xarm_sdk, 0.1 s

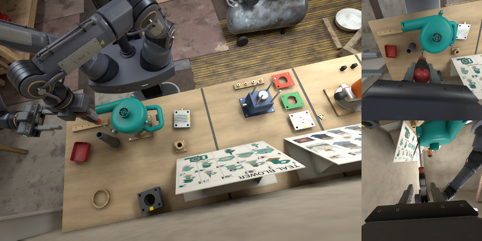R 405 -196 336, 18 98 -7, -98 18 -1, 45. L 427 -76 353, 1 0 -100, 24 97 0, 31. Base. Camera 714 242 888, -36 -3 -93, 19 98 -10
right.set_servo_cartesian([405.0, -196.3, 336.2, -173.4, 86.1, -93.8])
right.set_gripper_position(349)
left.set_servo_cartesian([426.9, -75.7, 353.2, 179.8, 0.4, 166.4])
left.set_gripper_position(242)
base.move(0.0, 0.0, 0.0)

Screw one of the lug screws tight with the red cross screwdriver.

right.set_servo_cartesian([404.9, -196.1, 336.2, -173.3, 86.1, -93.8])
left.set_servo_cartesian([428.7, -75.5, 352.9, 180.4, 0.3, 195.4])
left.set_gripper_position(0)
base.move(0.2, 0.2, 0.0)
